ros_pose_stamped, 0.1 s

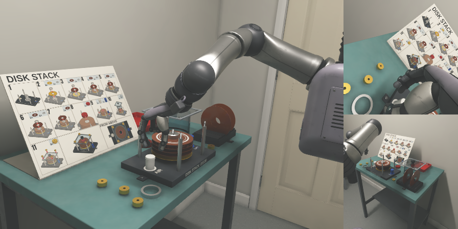R 422 225 133, 1 2 -100, 100 6 2, 29, tips 13 17 105, 20 58 106, 5 58 106, -8 34 55. Base. Camera 48 738 388, 52 -81 -27, -84 -55 5
pose: {position: {x: 0.4218, y: 0.2252, z: 0.1330}, orientation: {x: -0.684, y: -0.729, z: -0.013, w: 0.002}}
gripper: {position: 0.0291}
thumb: {thumb_x: 0.0127, thumb_y: 0.0166, thumb_z: 0.1048}
index: {index_x: 0.0197, index_y: 0.0583, index_z: 0.1055}
middle: {middle_x: 0.0052, middle_y: 0.0583, middle_z: 0.1057}
ring: {ring_x: -0.0081, ring_y: 0.0336, ring_z: 0.0550}
base: {forward: 0.0000, left: 0.0000, turn_left: 0.000}

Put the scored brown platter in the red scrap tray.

pose: {position: {x: 0.4182, y: 0.2108, z: 0.1627}, orientation: {x: -0.773, y: -0.633, z: -0.049, w: -0.003}}
gripper: {position: 0.0148}
thumb: {thumb_x: 0.0127, thumb_y: 0.0266, thumb_z: 0.1048}
index: {index_x: 0.0197, index_y: 0.0523, index_z: 0.1055}
middle: {middle_x: 0.0052, middle_y: 0.0523, middle_z: 0.1057}
ring: {ring_x: -0.0082, ring_y: 0.0336, ring_z: 0.0551}
base: {forward: 0.0001, left: -0.0001, turn_left: 0.000}
